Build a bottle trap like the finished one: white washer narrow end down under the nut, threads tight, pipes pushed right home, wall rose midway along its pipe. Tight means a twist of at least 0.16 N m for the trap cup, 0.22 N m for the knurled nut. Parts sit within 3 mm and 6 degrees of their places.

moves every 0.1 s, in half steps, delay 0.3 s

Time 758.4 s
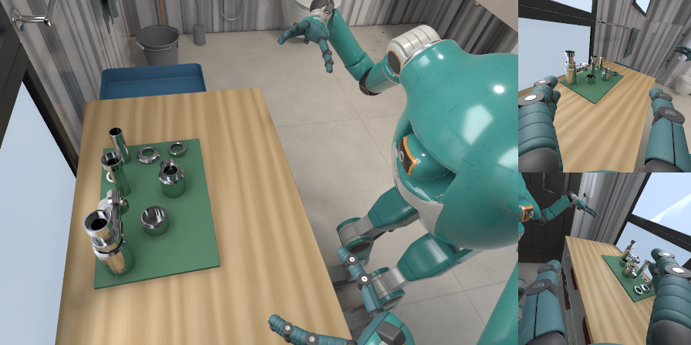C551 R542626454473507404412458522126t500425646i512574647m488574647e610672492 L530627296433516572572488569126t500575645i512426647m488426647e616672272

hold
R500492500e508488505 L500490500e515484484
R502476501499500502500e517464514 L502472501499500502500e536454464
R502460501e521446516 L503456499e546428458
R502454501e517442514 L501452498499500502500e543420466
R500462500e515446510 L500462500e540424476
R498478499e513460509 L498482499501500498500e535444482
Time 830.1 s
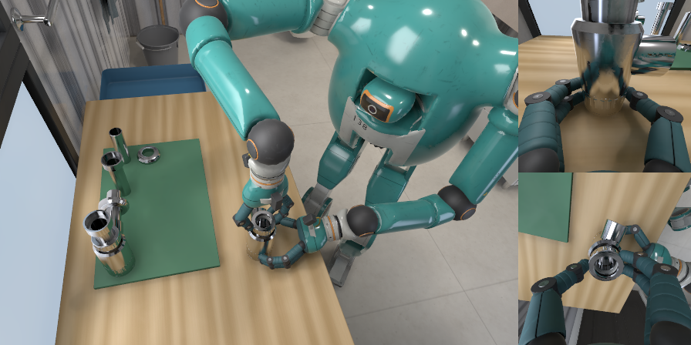C551 R513657344502600502591497542041t500472645i512528646m488531646e480586409 L516684344405526485485500599054t500536645i512464646m488465646e642679375

R500502500498598499500e498488506
R500502500500560500500
R500502500500522500500
hold
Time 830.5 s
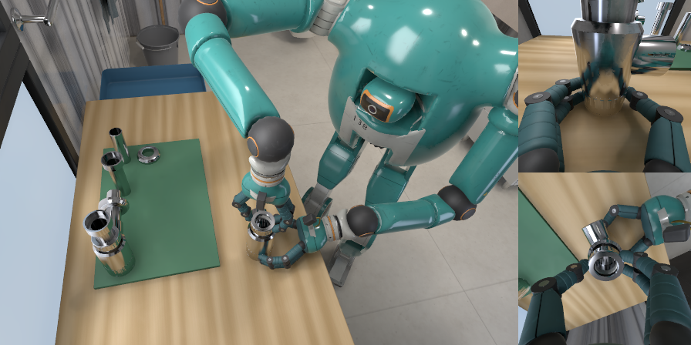C551 R514657344503600499590497457041t500471645i512528646m488531646e479585410 L516684344405526485485499599054t500536645i512464646m488465646e642679375

hold
Rt500527491i500478493m500476493
R498502499500498500500t500509498i500492499m500491499
Rt500499500i500501500m500501500
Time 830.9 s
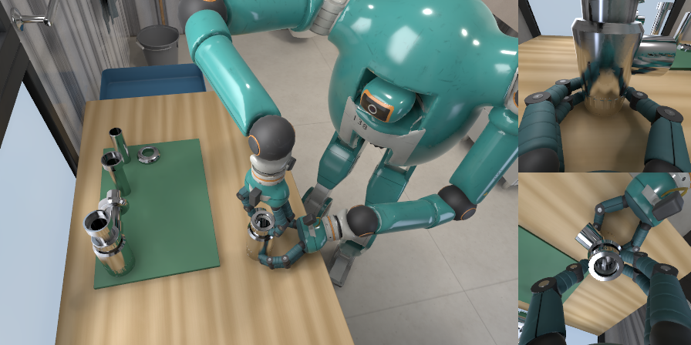C551 R514657345502600499581498441041t500471645i512528646m488531646e480584410 L516684344405526485485500599054t500536645i512464646m488465646e642679375

R497502498500490500500t500498500i500502500m500502500
R497502498500450500500t500498500i500503500m500503500
R497502498500408500500t500497500i500503500m500504500
R497500498500390500500t500495500i500504500
R498500499499388502500i500504500m500502500
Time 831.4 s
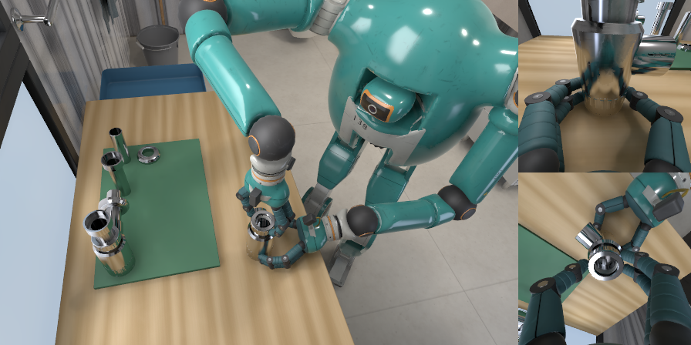C551 R514657345502600499583498444046t500469645i512531646m488533647e480584410 L516684344405526485485500599054t500536645i512464646m488465646e642679375

R501500498499386502500
R501500498499386502500i500501500
R502500497500388500500t500499501e504500493
R504500498500386500500
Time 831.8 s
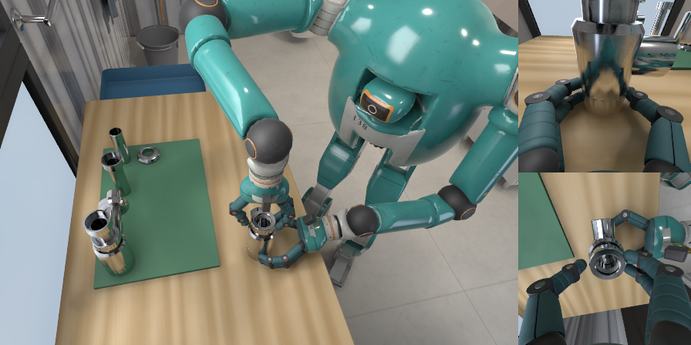C551 R513657344502600501599498516054t500465645i512535646m488536647e480587410 L516684344405526485485500599054t500536645i512464646m488465646e642679375

R503500499499388502500
R502500501499388502500
R503500499499388502500
R503500499499388502500
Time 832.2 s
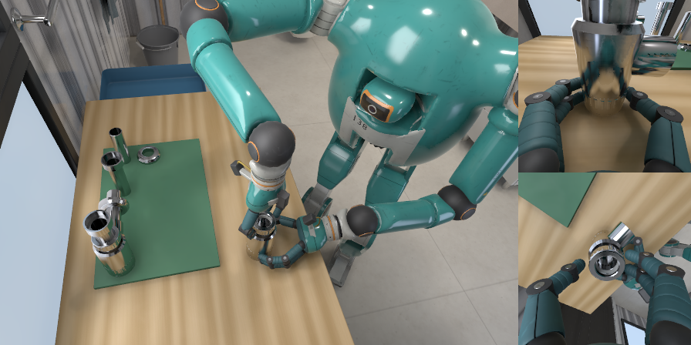C551 R514657344501600503552497585056t500463646i512536646m488536647e480588408 L516684344405526485485500599054t500536645i512464646m488465646e642679375

R502500501500388500500
R502500501500386500500e500498500
R502502501499386502500
R501500503499386502500
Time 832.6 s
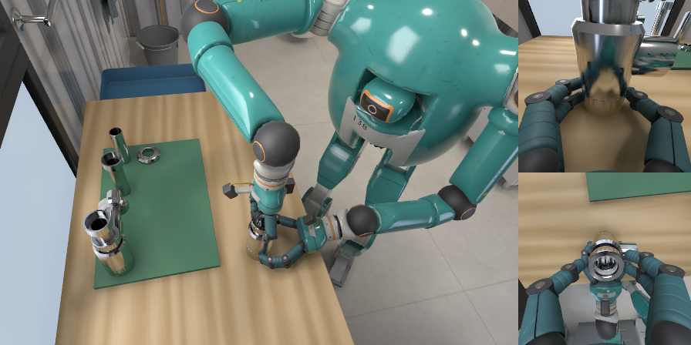C551 R514657344498600502461498592056t500463646i512536646m488536647e480589408 L516684344405526485485500599054t500536645i512464646m488465646e642679375

R499500502499386502500
R499500502499386502500
R499500502500388500500
R500500500500388500500
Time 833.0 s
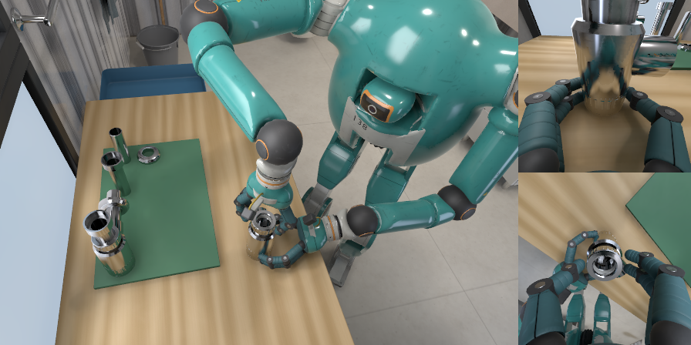C551 R514657344497600500409498541056t500463646i512536646m488536647e480589408 L516684344405526485485500599054t500536645i512464646m488465646e642679375

R500500500499386502500e498498503
R499500502499388502500
R499500502499388502500
R500500500500388500500t500505500i500496500m500496500
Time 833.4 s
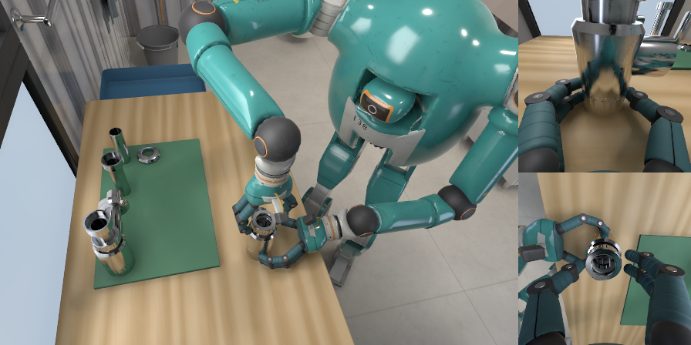C551 R514657344498600498410498457056t500463646i512536646m488536647e479591410 L516684344405526485485500599054t500536645i512464646m488465646e642679375

R500500500500388500500i500495500m500495500
R500500500499394502500t500505500i500495500m500495500
R497500501499436502500t500506500i500495500m500495500
R498500499500482500500t500501500i500495500m500495500
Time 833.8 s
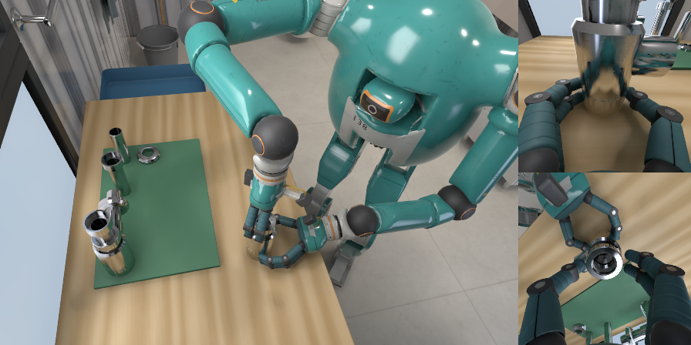C551 R514657344500600497471497404055t500464646i512536646m488535647e478591411 L516684344405526485485500599054t500536645i512464646m488465646e642679375

R500500500500508500500t500501499i500499500m500499500e501492498
R502500501502526501500t500515496i500490498m500490498
R502500501500560500500t500530489i500480494m500480494
R500500500500594500500t500538483i500471490m500471490
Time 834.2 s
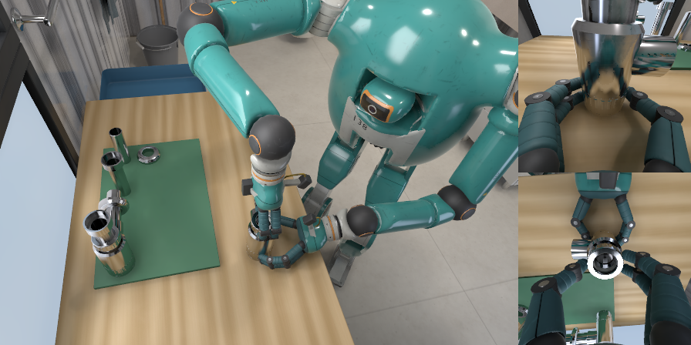C551 R514657344501600497520497402046t500468646i512531647m488530647e478592411 L516684344405526485485500599054t500536645i512464646m488465646e642679375

R501500498501608498500
R501500498501612498500i500470490m500471490
R501500498500612500500e503492495
R501500498500612500500
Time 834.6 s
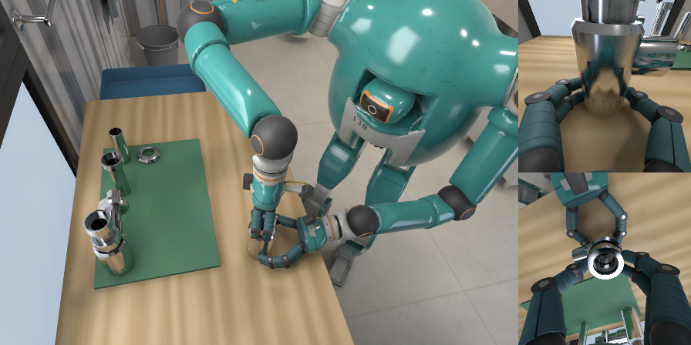C551 R514657344500600497478497403042t500471645i512530646m488529646e478591411 L516684344405526485485500599054t500536645i512464646m488465646e642679375

R501500498501612498500
R499500497501612498500
R499500497500612500500
R499500497500612500500e505492496
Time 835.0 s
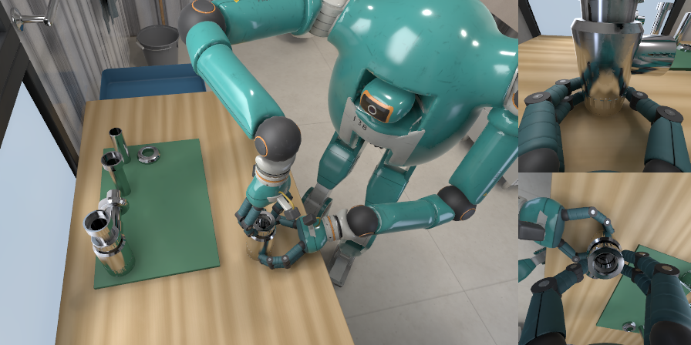C551 R514658344498600499408497461041t500471645i512530646m488529646e479590409 L516684344405526485485499599054t500536645i512464646m488465646e642680375

R499500497500614500500
R499500497498612499500
R498500499499612497500
R498500499501612498500
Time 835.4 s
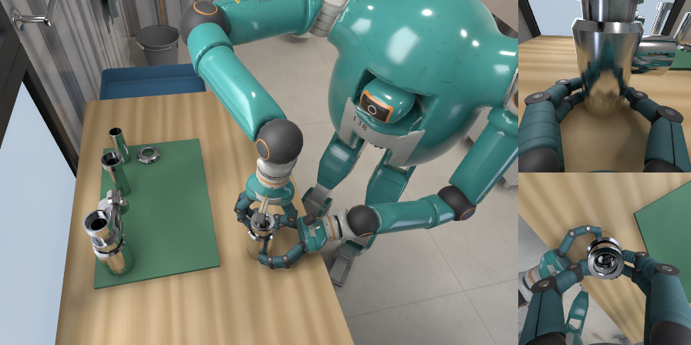C551 R514657344497600501410497543041t500471645i512530646m488529646e480589408 L516684344405526485485500599054t500536645i512464646m488465646e642679375

R498500499501612498500
R498500499500612500500e499490502
R497500501500612500500
R497500501500612500500
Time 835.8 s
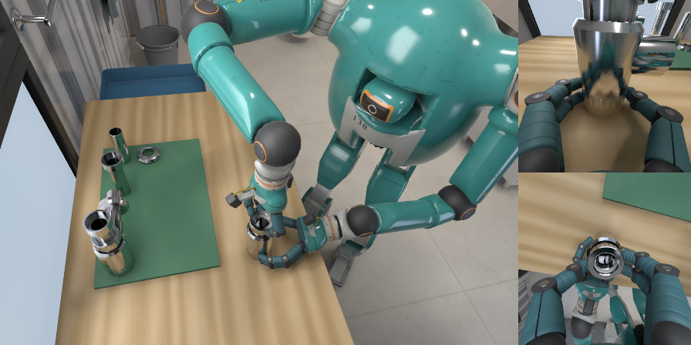C551 R514658344499600503471497596041t500471645i512530646m488529646e481589408 L516684344405526485485500599054t500536645i512464646m488465646e642679375

R496500499498612499500
R497500501498612499500
R496500502500612500500
R496500502500612500500e498488506
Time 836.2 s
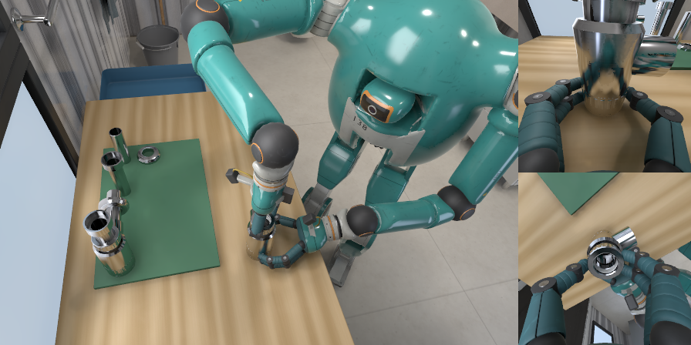C551 R514658344500600503544497590041t500471645i512530646m488529646e481588408 L516684344405526485485500599054t500536645i512464646m488465646e642680375

R499500502500612500500
R499500502500612500500
R499500502500612500500
R499498502500606500500
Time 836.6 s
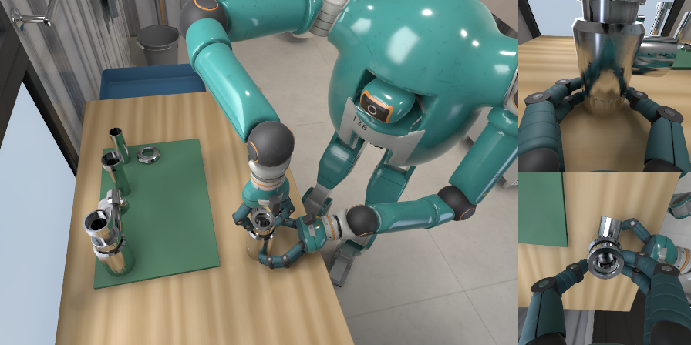C551 R514658344502600502596497527041t500471645i512530646m488529646e480587409 L516684344405526485485500599054t500536645i512464646m488465646e642679375

R499498502500566500500
R499498502500524500500
hold
hold
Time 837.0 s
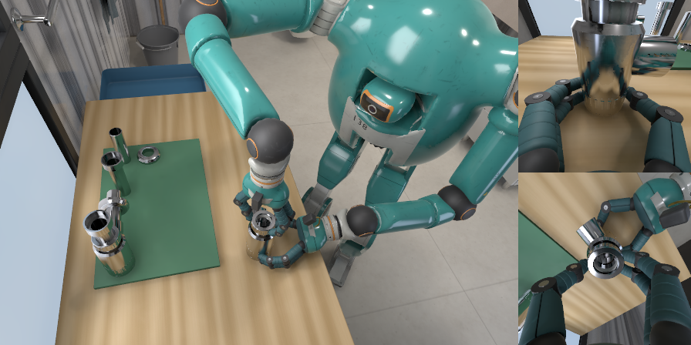C551 R514658344502600499586498448041t500471645i512530646m488529646e480586410 L516684344405526485485500599054t500536645i512464646m488465646e642679375

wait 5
Rt500519494i500484496m500485496
R500498500500498500500t500499500i500499500m500499500
Rt500499500i500501500m500501500
R500498500500490500500t500498500i500502500m500502500
R500498500500450500500t500498500i500503500m500503500
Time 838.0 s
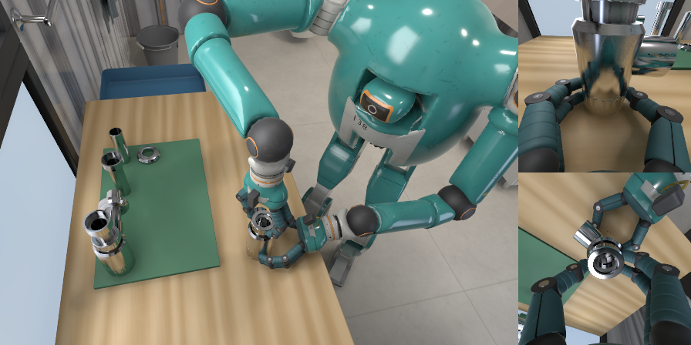C551 R514658344502600499580497440042t500471645i512530646m488529646e479585410 L516684344405526485485500599054t500536645i512464646m488465646e642679375

R500500500501410503500t500495500i500504500m500505500e503500495
R500500500501390503500i500504500
R501500498500386500500i500502500m500503500
R501500498500386500500
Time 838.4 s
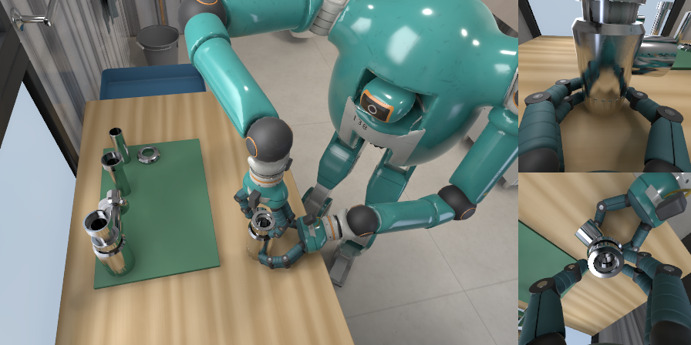C551 R514657344503600499589497454048t500468645i512534647m488532647e479586410 L516684344405526485485500599054t500536645i512464646m488465646e642679375

R502502501499388502500i500499500
R503500499499386502500
R503500499499386502500
R501500498500386500500e503498495
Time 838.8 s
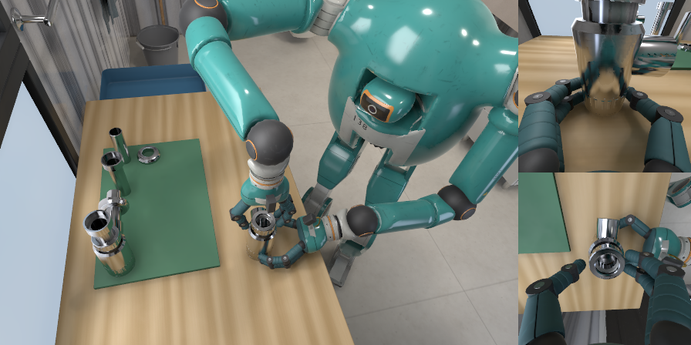C551 R514657344502600502594497535055t500464645i512537647m488536647e480587409 L516684344405526485485500599054t500536645i512464646m488465646e642679375

R500500500500388500500
R502500501499388502500
R502500501499386502500
R502500501499388502500
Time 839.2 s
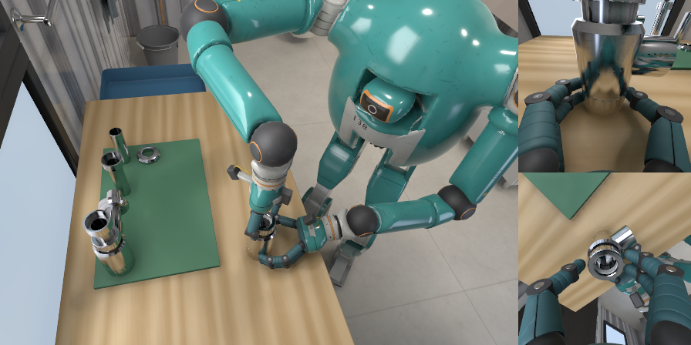C551 R514658344500600503525497597055t500464645i512536647m488536647e481588408 L516684344405526485485500599054t500536645i512464646m488465646e642679375

R502500501500386500500
R500500500500386500500
R500500500499386502500e499498502
R502500501499386502500
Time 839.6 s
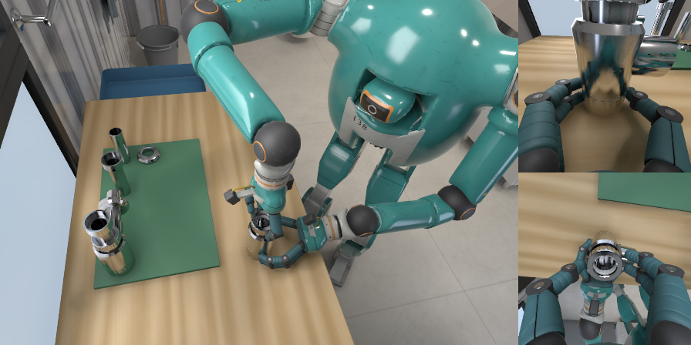C551 R514657344498600502444498583055t500464645i512536647m488536647e480590408 L516684344405526485485500599054t500536645i512464646m488465646e642679375

R502498501499386502500
R499500502500388500500
R497500501500388500500
R499500502499386502500
